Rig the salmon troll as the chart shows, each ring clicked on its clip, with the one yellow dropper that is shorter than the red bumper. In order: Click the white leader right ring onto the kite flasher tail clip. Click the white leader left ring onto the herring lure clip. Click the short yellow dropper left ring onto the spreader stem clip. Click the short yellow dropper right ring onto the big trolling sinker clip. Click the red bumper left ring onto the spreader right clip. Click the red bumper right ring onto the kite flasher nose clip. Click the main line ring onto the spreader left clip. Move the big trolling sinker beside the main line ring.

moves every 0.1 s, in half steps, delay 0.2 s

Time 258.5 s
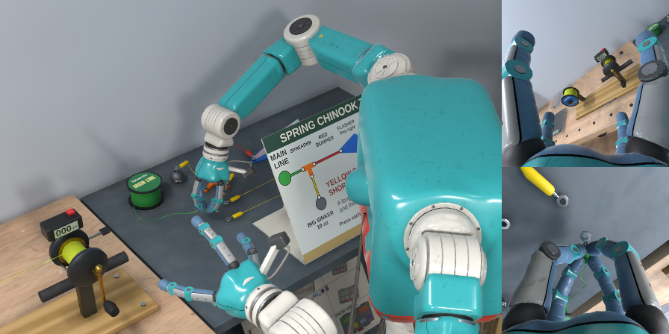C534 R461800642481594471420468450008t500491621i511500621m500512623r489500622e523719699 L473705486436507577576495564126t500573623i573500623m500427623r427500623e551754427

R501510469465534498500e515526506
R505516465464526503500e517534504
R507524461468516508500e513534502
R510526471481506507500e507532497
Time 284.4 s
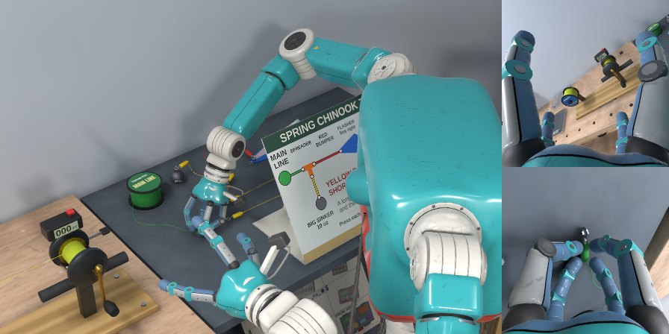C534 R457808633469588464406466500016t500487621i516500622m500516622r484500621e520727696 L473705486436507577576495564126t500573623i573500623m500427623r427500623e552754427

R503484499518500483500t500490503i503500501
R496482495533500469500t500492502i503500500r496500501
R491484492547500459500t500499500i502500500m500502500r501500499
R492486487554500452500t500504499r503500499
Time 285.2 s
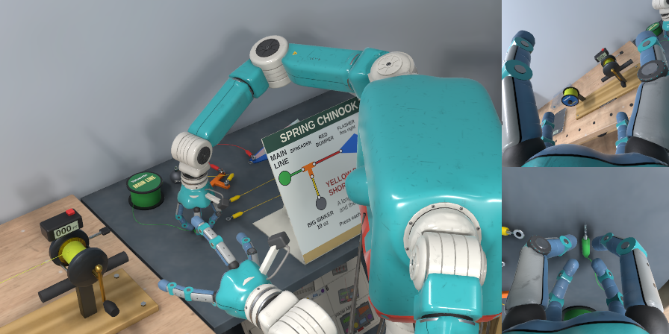C534 R457804632506600506400506493028t500478623i519500623m500520623r479500623e501723677 L473705486436507577576495564126t500573623i573500623m500427623r427500623e552754427

hold
hold
hold
R504506505500494500500e498496499
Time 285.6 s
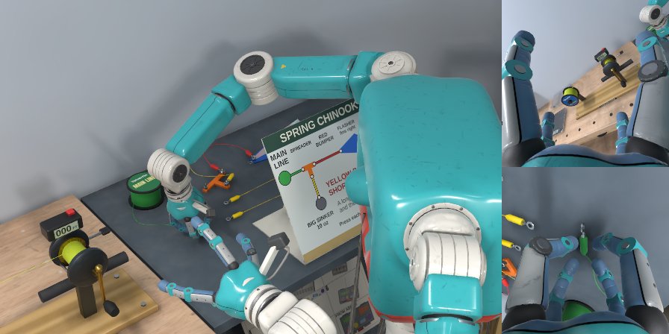C534 R455803630520595523403522496027t500480623i520500623m500520623r480500623e494724663 L473705486436507577576495564126t500573623i573500623m500427623r427500623e552754427

R506514509500490500500
R508518510
R507518507
R506514506
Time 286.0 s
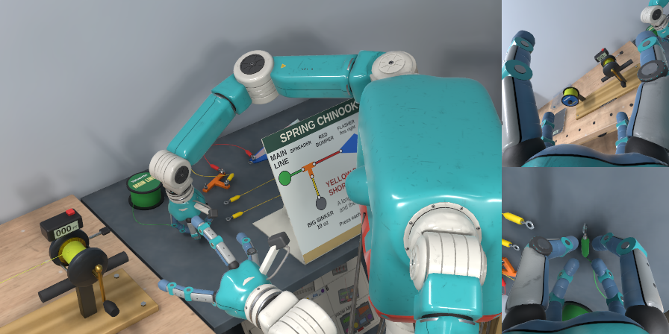C534 R456805631520595524403522492027t500480623i520500623m500520623r480500623e494724663 L473705486436507577576495564126t500573623i573500623m500427623r427500623e552754427

R503510502
hold
hold
Ri502500502m500502502
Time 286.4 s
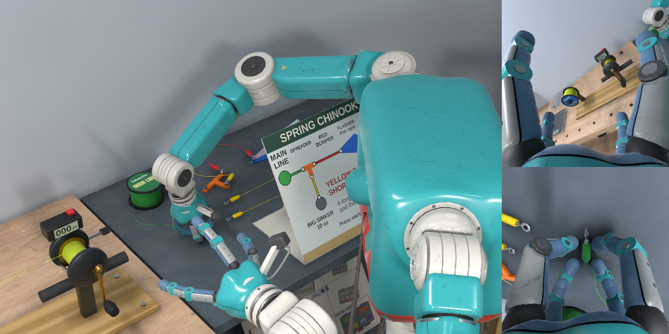C534 R456808632519595524403521491026t500480623i519500622m500519622r480500623e494725664 L473705486436506577576495564126t500573623i573500623m500427623r427500623e552754427

Ri503500502
R504506505t500504500i499500502m500499502r504500500
Rt500505500i497500501m500497501r505500500
Rt500505500i496500501m500496501r505500500
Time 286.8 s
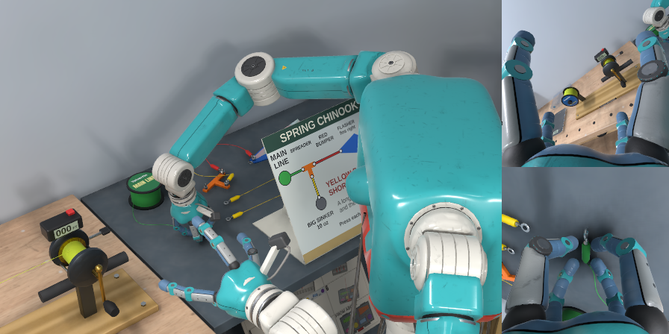C534 R456808631519595523403521491025t500480623i518500622m500518622r480500623e494725664 L473705486436506577576495564126t500573623i573500623m500427623r427500623e552754427

Rt500505500i496500501m500496501r505500500
Rt500505500i497500501m500497501r505500500
Rt500501500m500496501r505500500
Rt500504498i497500498m500497498r505500497
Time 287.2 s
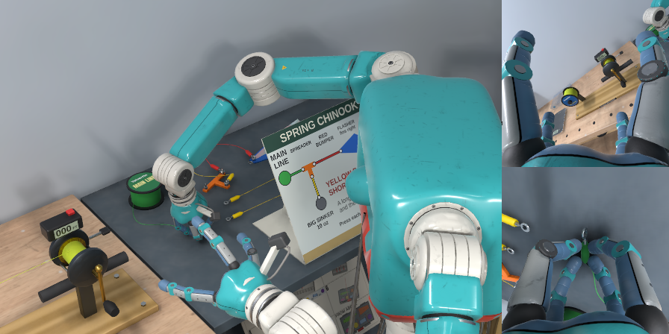C534 R456808632519595523403521491014t500485623i513500623m500513623r485500623e494725664 L473705486436506577576495564126t500573623i573500623m500427623r427500623e552754427

Rt500507496i492500496m500493496r509500495
hold
hold
R505498503489500509500t500506497i492500496m500492496r509500496
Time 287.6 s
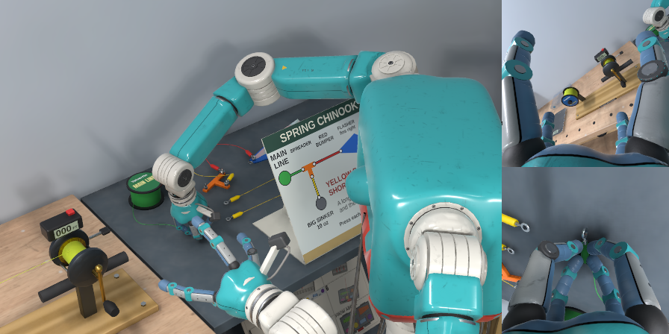C534 R456808632519595523403521491011t500487623i511500622m500511622r487500623e494725664 L473705486436506577576495564126t500573623i573500623m500427623r427500623e552754427

R507494507475500519500t500507496i490500495m500490495r510500495
R508492510460500531500
R509494508450500541500t500509496i488500494m500488494r512500494
R509496508446500543500i487500493m500487493r513500493
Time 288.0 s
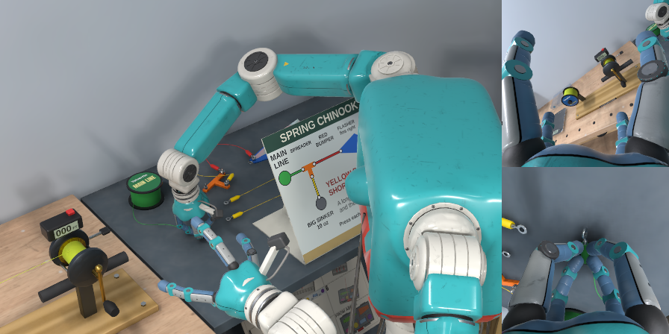C534 R457808632512598515402514490010t500488623i511500622m500511622r488500623e497724670 L473705486436507577576495564126t500573623i573500623m500427623r427500623e552754427

R507498507446500543500t500510495i486500492m500485491r515500492
R506500506454500536500t500511494i484500491m500484490r516500491
R504502505468498526500t500508496i488500493m500487493r513500493
R502502504483498515500t500503499i496500498m500496498r504500498
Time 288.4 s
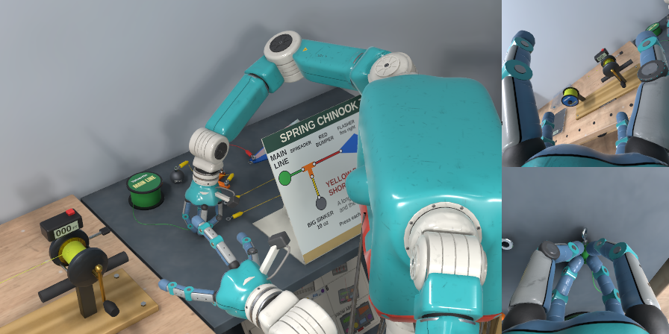C534 R457808633482596478402480491009t500488623i511500622m500511622r488500623e513725691 L473705486436506577576495564126t500573623i573500623m500427623r427500623e552754427

R502502501494500506500t500499500i501500500m500501500r499500500
Rt500497500i502500500m500502500r498500500
Rt500496500i503500500m500503500r497500500
Rt500495501i504500500m500504500r496500500
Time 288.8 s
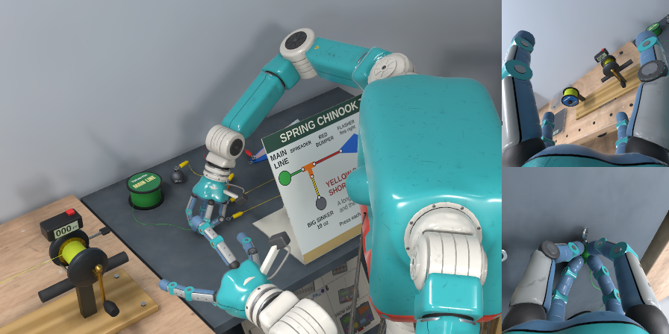C534 R458807633470588463406466495010t500488623i512500623m500512623r487500623e521727697 L473705486436506577576495564126t500573623i573500623m500427623r427500623e552754427

Rt500495501r495500500
Rt500494502
Rt500494502r495500501
Rt500494502
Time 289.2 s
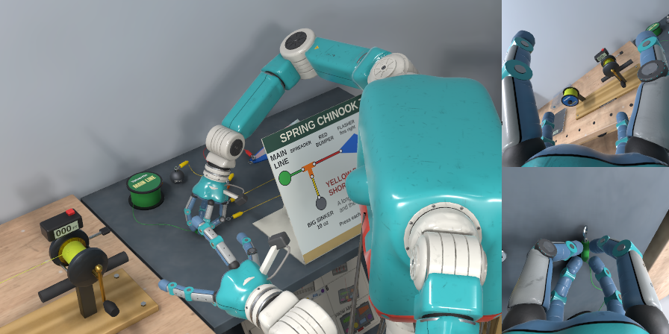C534 R457808633470588463406466495016t500486622i516500623m500515623r485500622e521727697 L473705486436506577576495564126t500573623i573500623m500427623r427500623e552754427

Rt500493502
hold
R502502501502500497500t500491503i502500500m500502500r494500502
R503494499508500491500t500491503i503500500m500503500r494500502
R503486499518500483500t500491503r494500502
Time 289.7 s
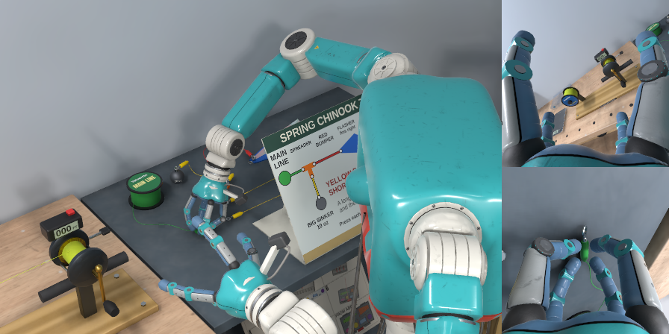C534 R457807633470588463406466495019t500484622i517500623m500516623r483500622e521727697 L473705486436507577576495564126t500573623i573500623m500427623r427500623e552754427

R499484494535500470500t500493502r497500501e443474459
R494484491550500461500t500501500r501500500
R489486488556500456500t500504499m500501500r503500499
R490488486557500454500t500505498
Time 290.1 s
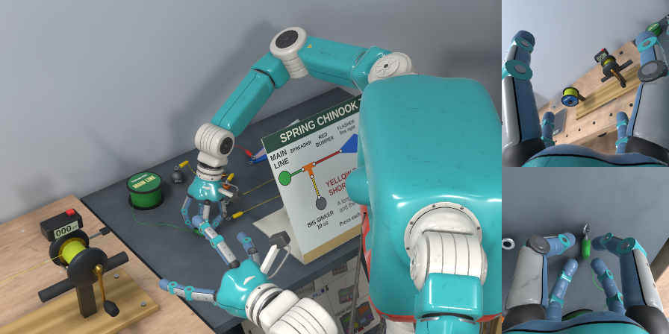C534 R458805633485597480402483490031t500475625i519500623m500519623r477500624e515724693 L473705486436507577576495564126t500573623i573500623m500427623r427500623e552754427

R490490483550500462500t500503499
R488490482539500471500
R493494488521500483500
hold
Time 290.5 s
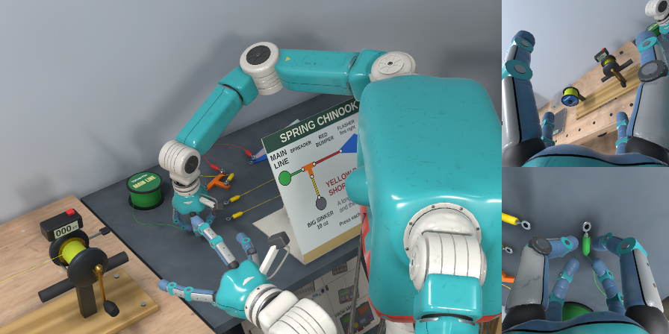C534 R456804631514597518402516490027t500480623i519500623m500520623r480500623e497722671 L473705486436507577576495564126t500573623i573500623m500427623r427500623e552754427

hold
hold
R503506502
R508516506
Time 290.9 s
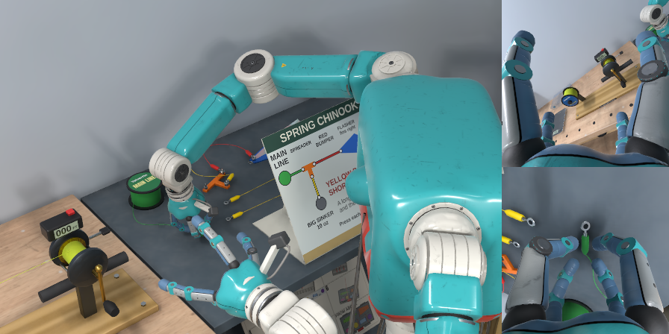C534 R455804630519595524403522491026t500480623i519500623m500520623r480500623e494723664 L473705486436507577576495564126t500573623i573500623m500427623r427500623e551754427

R509520508
R507518507502498501500
R505514503
R503510502500500500500
